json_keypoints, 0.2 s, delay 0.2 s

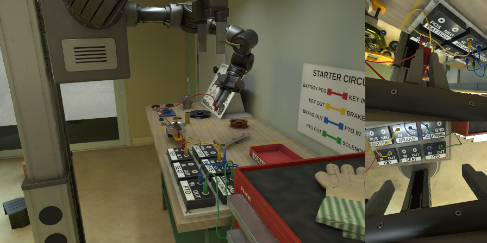R 344 -177 421, 0 0 -100, 0 -100 0, 110. L 493 119 191, -60 -19 -78, 30 -95 -1, 11. Base. Camera 54 -879 454, 27 92 -29, 96 -29 -3
{"right": {"points": [343.5, -177.7, 540.5, 343.7, -112.5, 420.6, 343.7, -242.5, 420.4]}, "left": {"points": [565.2, 141.1, 284.2, 497.6, 104.0, 191.0, 488.3, 133.4, 191.2]}, "base": [0.0, 0.0, 0.000]}

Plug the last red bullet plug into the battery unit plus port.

{"right": {"points": [343.5, -177.5, 540.4, 343.6, -112.3, 420.5, 343.6, -242.3, 420.3]}, "left": {"points": [535.3, 108.9, 207.6, 452.6, 64.6, 132.1, 445.0, 83.1, 132.2]}}
